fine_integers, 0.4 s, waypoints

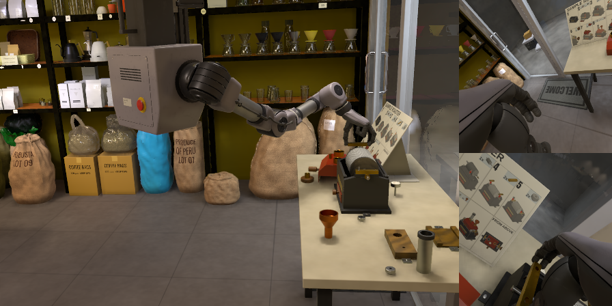R 723 -277 192, 0 0 -100, 66 -75 0, 71, tips 15 3 124, 24 89 125, 5 88 125, -12 43 55, -28 40 51. L 495 410 345, -1 -1 -100, -100 0 1, 40, tips 15 -19 124, 23 -74 125, 5 -75 126, -13 -75 122, -34 -75 109. Base. Camera -786 -1245 662, 63 73 -27, 75 -66 -5
72256,-27674,19230,29382,11113,-68,7094,1469,252,12431,2432,8877,12525,500,8815,12499,-1178,4285,5548,-2778,4034,5085,49549,40953,34496,22110,-22183,23,4039,1518,-1926,12422,2296,-7446,12526,500,-7484,12552,-1327,-7488,12177,-3391,-7490,10937,0,0,0

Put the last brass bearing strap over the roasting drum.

72218,-27658,18916,29383,11035,-18,5600,1543,1562,12440,2428,8240,12536,500,8207,12417,-1156,4205,5604,-2760,4044,5086,49582,40954,34516,22137,-22153,38,4030,1518,-1862,12427,2316,-7459,12527,500,-7548,12581,-1354,-7489,12175,-3384,-7507,10937,-7,-11,-1
